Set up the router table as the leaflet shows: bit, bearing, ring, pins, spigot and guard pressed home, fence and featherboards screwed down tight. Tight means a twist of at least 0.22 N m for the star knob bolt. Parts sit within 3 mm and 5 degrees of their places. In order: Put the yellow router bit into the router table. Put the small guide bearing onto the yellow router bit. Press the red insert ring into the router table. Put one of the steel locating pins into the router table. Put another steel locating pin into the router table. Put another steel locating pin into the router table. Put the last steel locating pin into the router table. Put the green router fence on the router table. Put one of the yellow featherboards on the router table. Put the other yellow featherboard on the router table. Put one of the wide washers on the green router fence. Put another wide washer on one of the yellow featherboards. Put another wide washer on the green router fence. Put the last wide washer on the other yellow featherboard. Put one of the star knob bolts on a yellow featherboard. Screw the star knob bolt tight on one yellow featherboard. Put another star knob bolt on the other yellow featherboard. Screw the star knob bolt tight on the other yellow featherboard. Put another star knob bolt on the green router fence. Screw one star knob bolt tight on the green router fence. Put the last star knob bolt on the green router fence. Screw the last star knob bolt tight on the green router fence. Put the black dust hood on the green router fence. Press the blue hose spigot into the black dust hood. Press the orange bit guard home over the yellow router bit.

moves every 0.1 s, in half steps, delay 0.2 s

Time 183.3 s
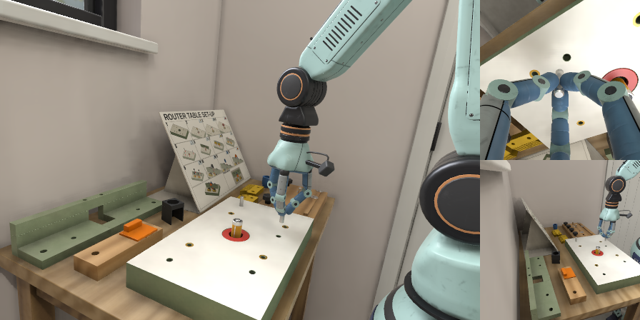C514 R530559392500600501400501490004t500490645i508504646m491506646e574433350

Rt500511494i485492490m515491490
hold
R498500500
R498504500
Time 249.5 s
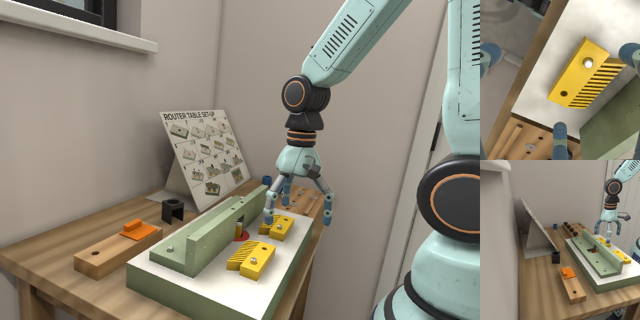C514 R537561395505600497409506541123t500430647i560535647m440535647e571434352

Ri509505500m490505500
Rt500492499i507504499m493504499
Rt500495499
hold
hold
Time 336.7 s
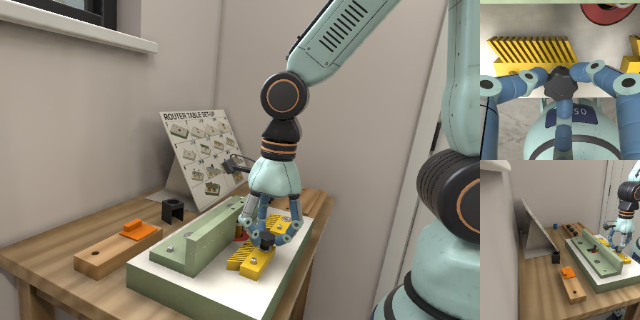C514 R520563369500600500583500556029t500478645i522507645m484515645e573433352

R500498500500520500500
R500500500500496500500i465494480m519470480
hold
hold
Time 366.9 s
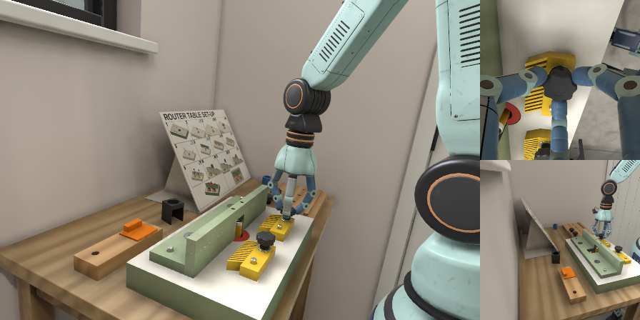C514 R535562403500600500571500429030t500477646i519511645m479511645e569434355

Rt500499500i501501500m499501500
Rt500497500i503502500m497501500
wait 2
R500500500500490500500t500498500
R500500500500446500500i502501500m499501500
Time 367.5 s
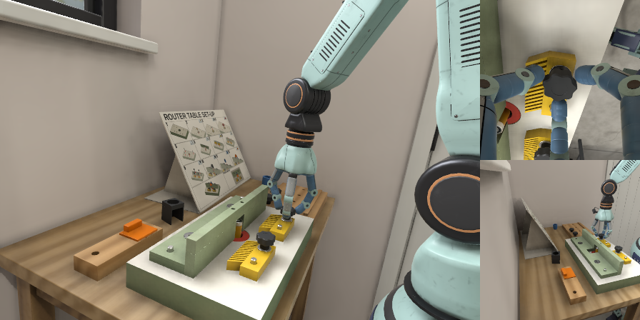C514 R535562403500600500571500429036t500474646i522513645m476512646e569434355

R500500500500404498500t500498500i502501501m499502501
R500500500500386500500
R500500500500382500500
R500500500502384500500
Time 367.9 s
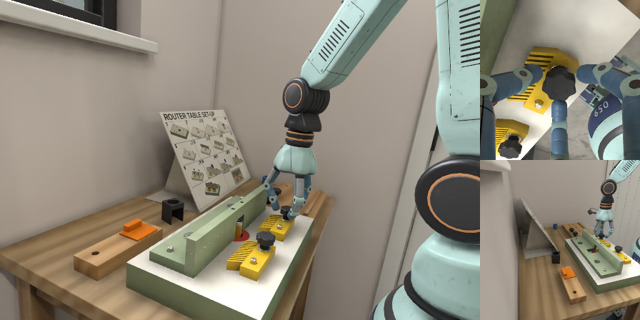C514 R535562403500600500596500472040t500472646i524514646m476514646e569434355

R500500500502384500500
R500500500500382500500
R500500500500384500500
R500500500500382500500
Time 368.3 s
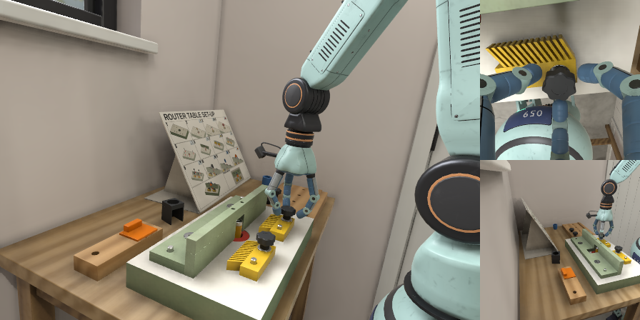C514 R535562403500600500582500557041t500471646i525514646m475514647e569434355

R500500500500382500500
R500500500500384500500
R500500500500386500500
R500500500500384500500
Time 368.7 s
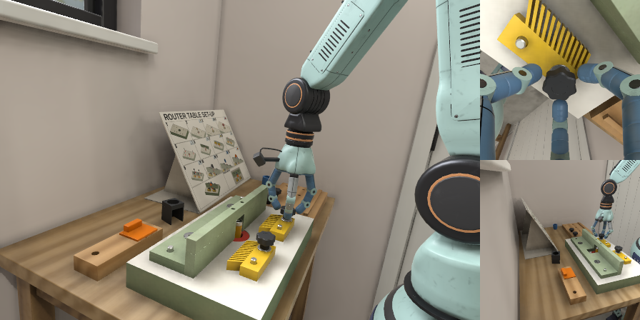C514 R535562403500600500507500600041t500471646i525514646m475514647e569434355

R500500500500382500500
R500500500502382500500
R500500500502384500500
R500500500500384500500
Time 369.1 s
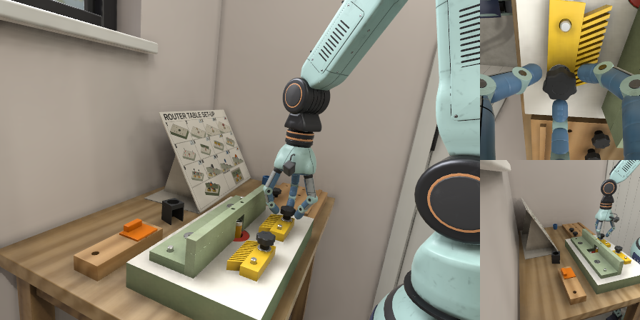C514 R535562403500600500427500568041t500471646i525514646m475514647e569434355

R500500500500384500500
R500500500502382500500
R500500500502382500500
R500500500500384498500
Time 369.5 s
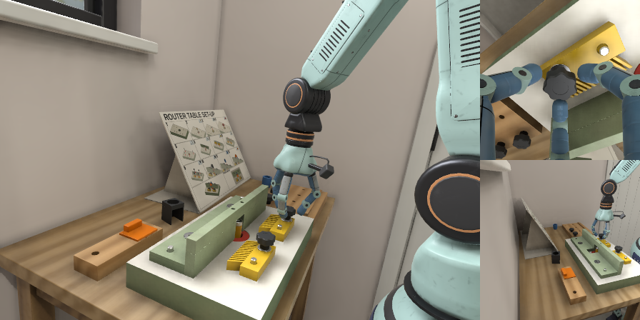C514 R535562403500600500401500486041t500471646i525514646m475514647e569434355

R500500500500384498500
R500500500500384500500
R500500500502384502500
R500500500502384500500
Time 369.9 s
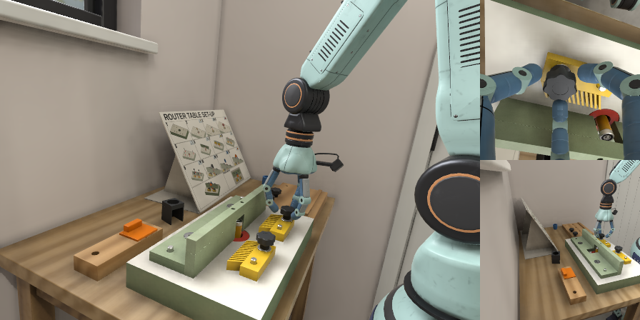C514 R535562403500600500448500414041t500471646i525514646m475514647e568434355

R502500500500396500500
R500500500500436500500
hold
hold
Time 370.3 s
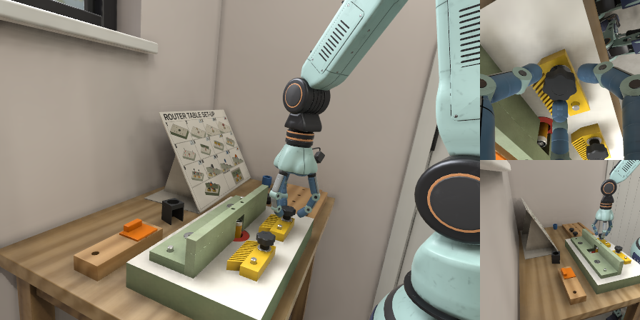C514 R535562403500600500526500403041t500471646i525514646m475514647e569434355

Rm501499500
Rt500511500i490494500m510494500
hold
Rt500506500i496497500m504498500
Rt500502498i495497497m506497496
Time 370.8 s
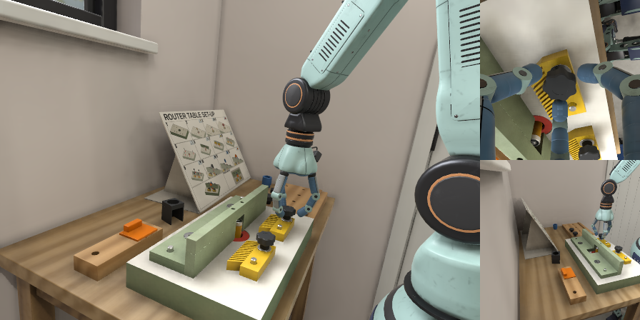C514 R535562403500600500529500404038t500473646i523514647m477513647e569434355

Rt500507495i488493493m513493492
Rt500512493i483490490m518489489
R500500500500530500500i484491491m517490491
R500500500500578500500
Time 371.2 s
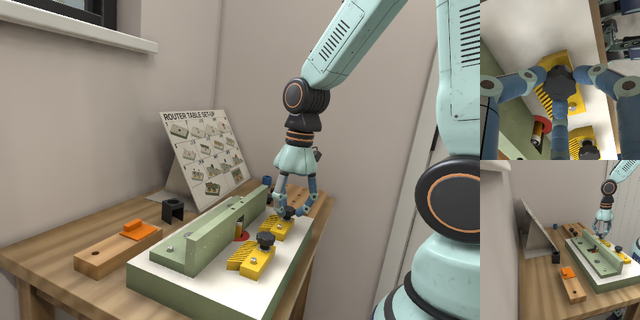C514 R535562402500600500529500404031t500476646i520512647m479512647e569434355

R500500502500608500500t500511495i484493492
R500498502500618500500m516490492
R500498500498616500500t500511496
R500500500498618500500
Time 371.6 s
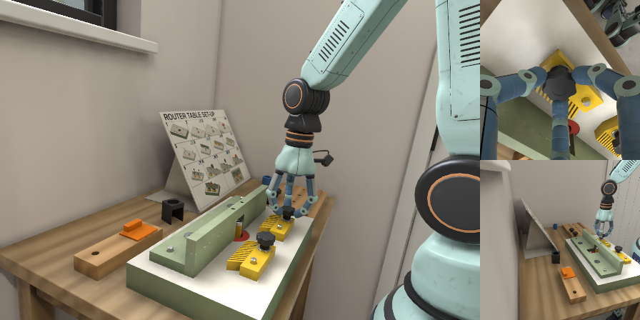C514 R535562402500600500479500402030t500477645i520511646m480512646e568434355

R500500500500618500500
R500498500500616500500
R502498500500618500500
R502500500500618500500
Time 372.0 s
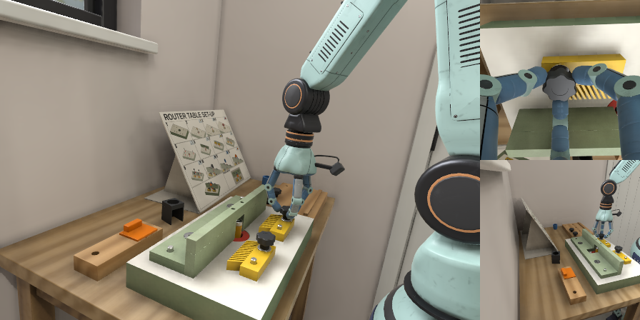C514 R535562402500600500411500454030t500477646i520511646m480512646e568434355

R500500500498616500500
R500500500498618500500
R500500500500616500500
R500498500500616500500
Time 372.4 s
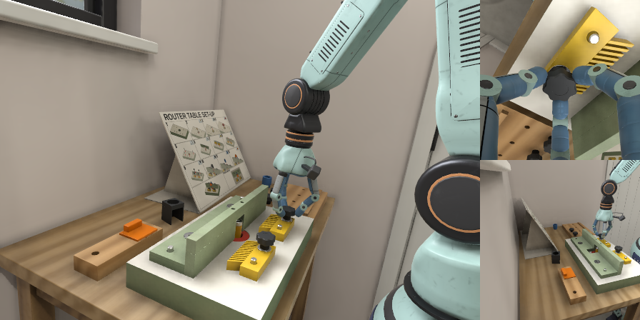C514 R535562402500600500409500541030t500477646i520511646m480512646e568434355

R502498500500618500500m515489492
R502500500500616500500
R500500500500616502500
R500500500500618502500
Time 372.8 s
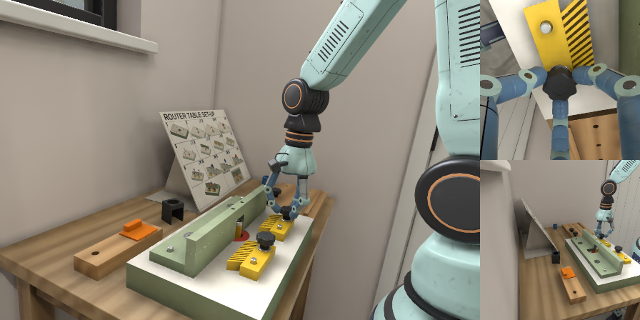C514 R535562403501600500474500597030t500477646i520511646m480512646e568434355

R500500500500618500500
R500500500498616500500
R500500500498618500500
R500500500500616500500
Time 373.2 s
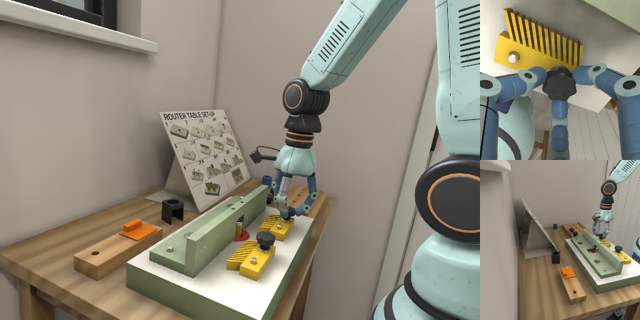C514 R535562403500600500559500581030t500477646i520511646m480511646e568434355

R500500500500616500500
R500498500500618500500
R500500500500618500500
R500500500500616500500
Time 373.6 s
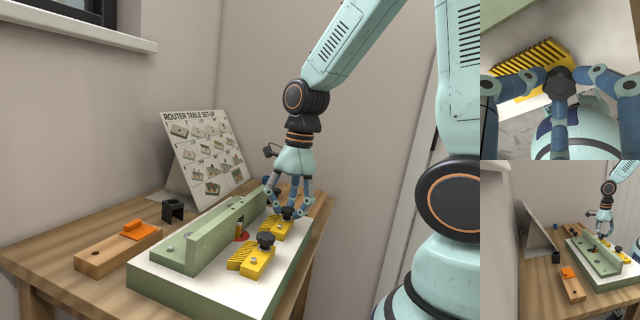C514 R535562403500600500600500505030t500477646i520511646m480511646e568434356

R500498500500584500500
R500500500500538500500
hold
hold
